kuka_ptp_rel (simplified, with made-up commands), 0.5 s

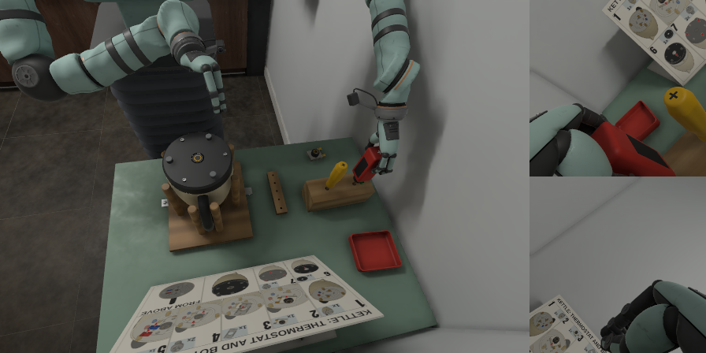R joints 47 3 -73 110 -3 -108 106, 388 144 340, 72 20 -67, 64 18 74, 0, tips 12 33 104, 18 40 105, 4 41 105. L joints 16 78 -32 88 78 -42 29, 461 502 188, 1 0 -100, -100 -2 -1, 36, tips 13 -15 104, 17 -63 105, 3 -63 105. Torso joints 381. Base. Camera 740 130 693, -47 17 -87, 19 98 8

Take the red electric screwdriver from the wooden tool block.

R: PTP_REL {A1 0.76, A2 0.14, A3 0.61, A4 -1.32, A5 0.06, A6 1.53, A7 -0.11}
R: SET_thumb({thumb_x -0.9, thumb_y 0.0, thumb_z 0.3})
L: PTP_REL {A1 0.14, A2 2.70, A3 0.81, A4 2.31, A5 1.99, A6 -1.44, A7 1.28}
L: GRIP(21.2)
